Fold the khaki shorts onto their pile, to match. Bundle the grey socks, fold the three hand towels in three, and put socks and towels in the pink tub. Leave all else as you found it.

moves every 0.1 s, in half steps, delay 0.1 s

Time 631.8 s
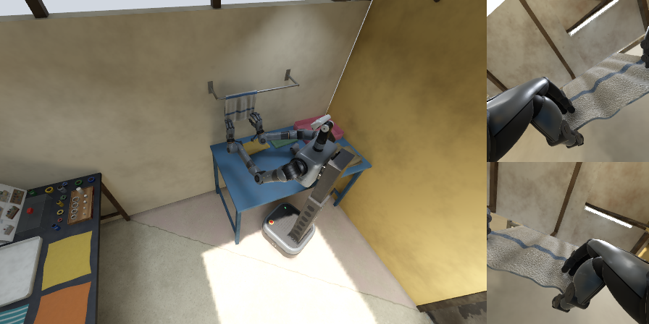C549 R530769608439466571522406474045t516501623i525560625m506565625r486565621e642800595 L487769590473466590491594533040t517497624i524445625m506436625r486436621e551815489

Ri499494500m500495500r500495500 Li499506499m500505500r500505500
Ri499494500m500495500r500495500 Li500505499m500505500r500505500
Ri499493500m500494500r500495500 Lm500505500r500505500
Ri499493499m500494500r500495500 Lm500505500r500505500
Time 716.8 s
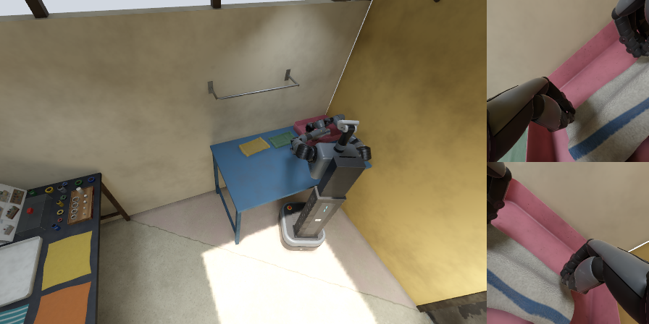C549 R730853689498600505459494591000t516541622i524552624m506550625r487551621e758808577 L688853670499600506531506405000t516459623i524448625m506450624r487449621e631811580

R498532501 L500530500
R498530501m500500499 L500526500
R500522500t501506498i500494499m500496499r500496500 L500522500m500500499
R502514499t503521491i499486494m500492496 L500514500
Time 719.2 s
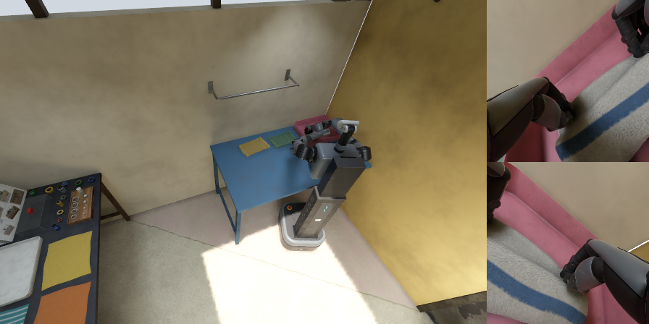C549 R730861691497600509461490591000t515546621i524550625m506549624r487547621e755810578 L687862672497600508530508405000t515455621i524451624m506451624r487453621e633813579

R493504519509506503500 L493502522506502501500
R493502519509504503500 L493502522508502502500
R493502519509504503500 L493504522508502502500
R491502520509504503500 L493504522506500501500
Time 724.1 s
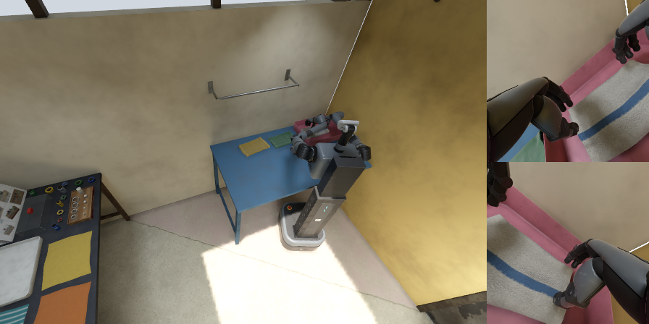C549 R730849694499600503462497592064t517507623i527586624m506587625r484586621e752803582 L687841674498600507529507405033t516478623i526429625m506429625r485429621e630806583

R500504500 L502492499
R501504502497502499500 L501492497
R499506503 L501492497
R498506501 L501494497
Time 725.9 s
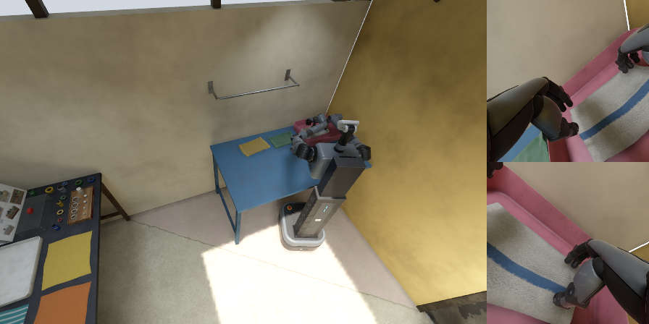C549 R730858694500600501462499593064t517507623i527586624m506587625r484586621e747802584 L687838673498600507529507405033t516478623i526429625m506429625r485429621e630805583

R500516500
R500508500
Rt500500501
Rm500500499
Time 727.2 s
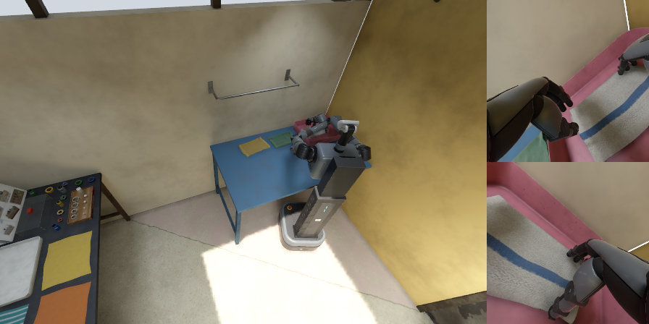C549 R730861694500600501462499593096t517487622i529607623m506606624r483600621e747804583 L687838673498600507529507405033t516478623i526429625m506429625r485429621e630805583

R502500496t500520504i499492503m500492501
Rt500520503i499491503m500491501
R502500496t500511501r500499500
R502502496t500503500i500497501r500498500
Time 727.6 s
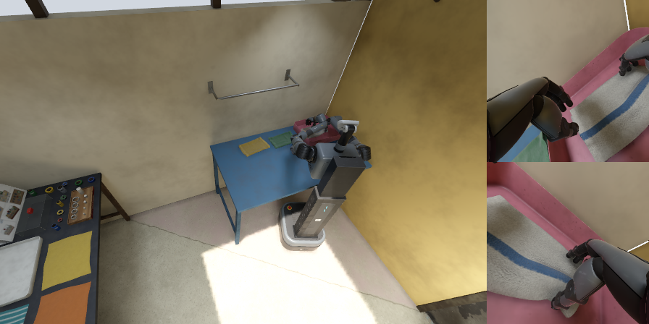C549 R730861693500600501462499593082t517503625i529601625m506601624r483598621e748805582 L687838673498600507529507405033t516478623i526429625m506429625r485429621e630805583

R502502496t500497499r500497500
R501502497t500496499i500501500
Rt500496499
Rr500498500
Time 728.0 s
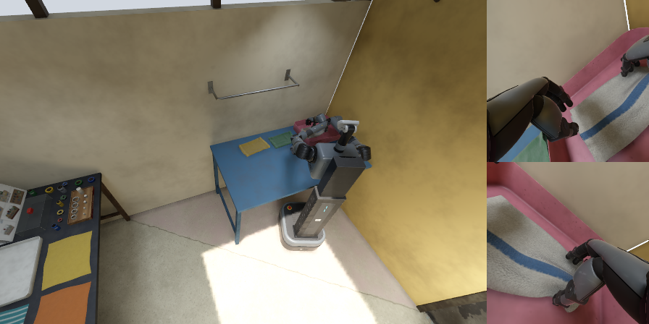C549 R731861692500600501462499593078t517505625i528600626m506599625r483596621e749805582 L687838673498600507529507405033t516478623i526429625m506429625r485429621e630805583

Rt500498500
Rt500498500
R500494500
R500482500
R499466498t500499500
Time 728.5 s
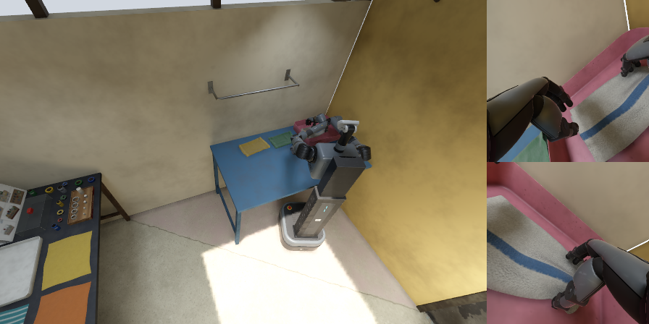C549 R731861692500600501462499593082t517501624i528600626m506599625r483594621e750805582 L687838673498600507529507405033t516478623i526429625m506429625r485429621e630805583

R499454498
R501448497501500502500t500492499i500501499m500503500r499506500
R502444496504500502500e529492493
R503446493506500501500i500501499m500502500
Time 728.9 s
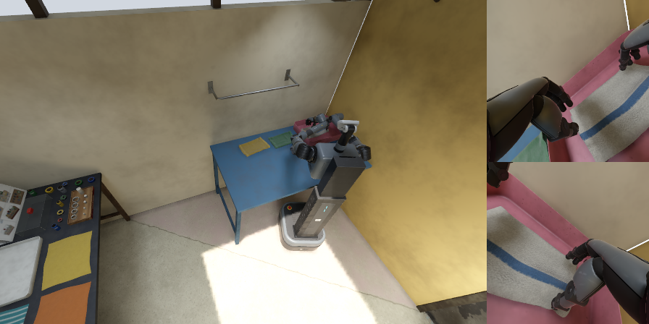C549 R731852692499600501462498593084t517499624i528599626m506598625r483595621e753805581 L687838673498600507529507405033t516478623i526429625m506429625r485429621e630805583

R503448491t500498500
R503458491503500501500
R503468493504500502500
R501482494
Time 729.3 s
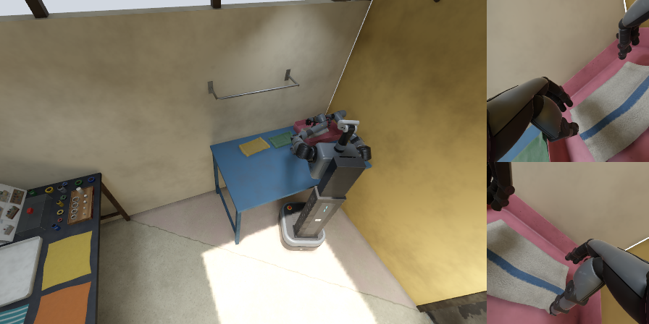C549 R731841691499600505463495593089t516493623i528596626m506600625r483600621e759804579 L687838673498600507529507405033t516478623i526429625m506429625r485429621e630805583

R499492498
hold
hold
R501500497t500501500i501506498m500499500 L501500494
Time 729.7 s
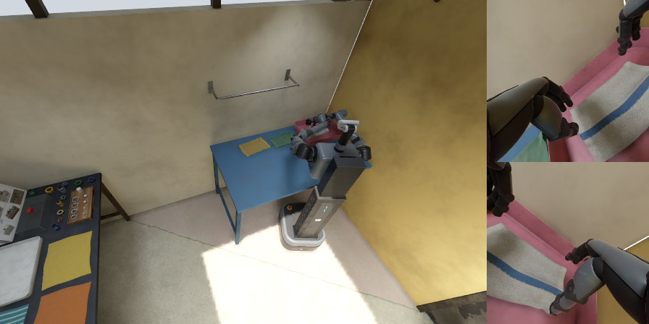C549 R732839690498600506463494593089t516493624i528596626m506600625r483600621e760804579 L687838673498600507529507405033t516478623i526429625m506429625r485429621e630805583

R503500493501498502500t500507500i500500498m500494500r500494500 L503502486
R506502491503496501500t500512500i500495498m500488500r501489500 L504504481
R507504488503496501500t500511500m500488500r501489500 L505506478503500501500
R507504488504498502500t500510500i499492499m500488500r501489500 L504508476
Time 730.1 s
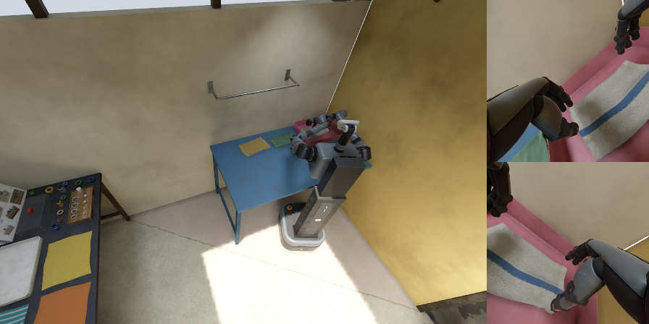C549 R732839689498600507461493592078t517500624i528594626m506595625r483594621e761805577 L688838670498600507529507405033t516478623i526429625m506429625r485429621e629807583

R507504488504498502500t500511500i499489500m500488500r501489500 L503508479e491508497
R507506488503496501500t500511500i499487500m500488500r501489500 L504508481500498500500e492506498
R505508490504496502500t500510500i499488500m500488500r501488500 L504510481
R506510491504496502500t500509500i499489500m500495500r500495500 L504512481
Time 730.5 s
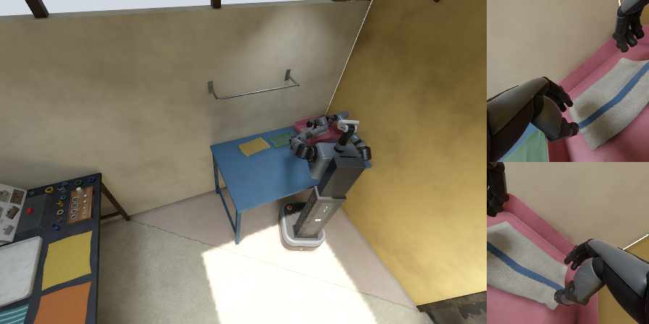C549 R734840687496600509459490591051t517513624i527582625m506579625r484580621e764808574 L689840666498600508530509405033t516478623i526429625m506429625r485429621e627809581

R505508492504496502500t500502500i500495500m500496500r500494499 L505510482501500502500
R503510491t500503500i500496500 L502510484
R503510493503496501500 L503512486
R504512495506496501500t501510498i500494499m500496499r500499500 L502514489500498500500
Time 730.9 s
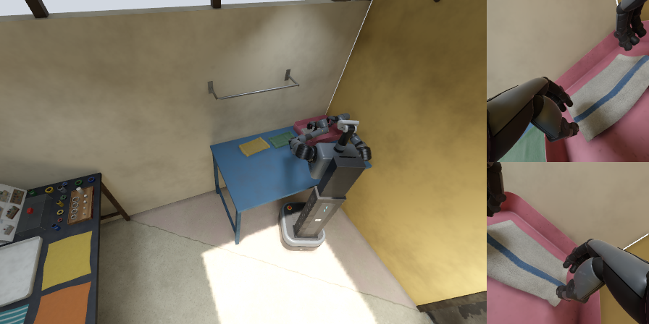C549 R735842685494599512457487589036t517520624i526572625m506572625r485572621e767810572 L690842662497600509530509405033t516478623i526429625m506429625r485429621e626812580

R502512496504498502500t500503500i500499500m500499500 L503514491
R502512496504498502500t500500499i500501500 L503512493502500499500
R502510496504496502500t500497500 L501512494503500501500
R501512497t500498500m500501500 L499514496
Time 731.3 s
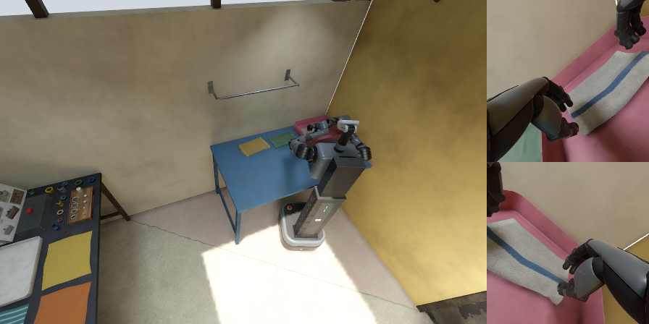C549 R735845684493599515455484588029t517524623i526570624m506570625r485571621e768812569 L690845660497600509530510405033t516478623i526429625m506429625r485429621e626814579

R500512500502498499500 L499516498
R500516500 L500516500
R500518500 L500518500
R499520498 L500518500
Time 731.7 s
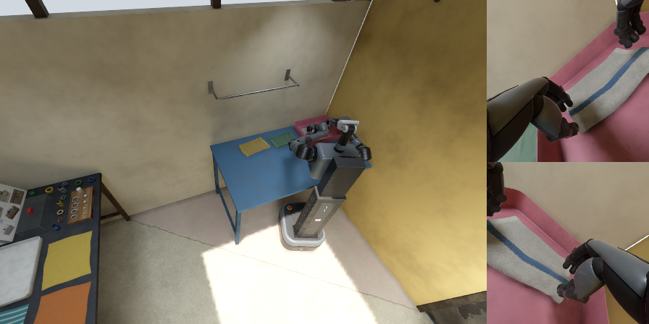C549 R735848684492598516454482587032t517522623i526571624m506571625r485571621e768813569 L690849659497599510531511405033t516478623i526429625m506429625r485429621e626815578

R499520498 L500518500
R500516500 L500516500
R500510500 L500512500
hold
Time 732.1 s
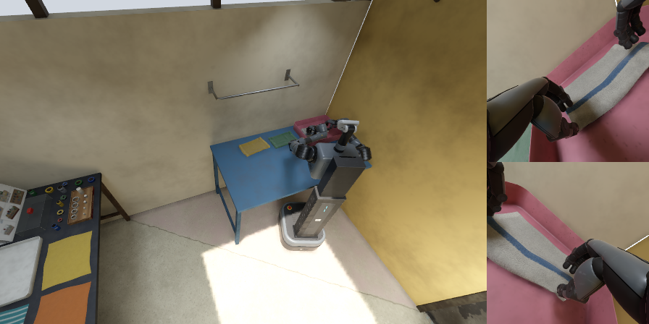C549 R735852684492598516454482587032t517522623i526571624m506571625r485571621e767815568 L690853659497599510531511405033t516478623i526429625m506429625r485429621e626816577

R500502500
R500500500
hold
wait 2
R502506499 L499506498
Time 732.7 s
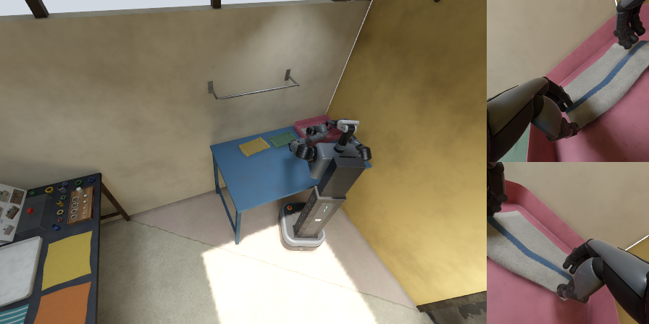C549 R735853684492598516454482587032t517522623i526571624m506571625r485571621e767815568 L690853659497599510531511405033t516478623i526429625m506429625r485429621e626816577

R501512497 L499514498
R501520497 L500522500
R501526497 L500528500
R501530497 L500530500
